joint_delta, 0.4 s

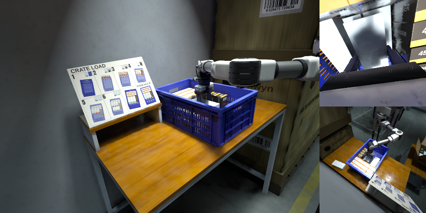R joints -68 94 95 105 87 84 -37, 716 136 930, 0 0 -100, 0 -100 0, 73. Torso joints 684. Base. Camera 117 889 1327, 75 -54 -39, -61 -79 -9

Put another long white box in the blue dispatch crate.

R504495506489505496508495 B500500500
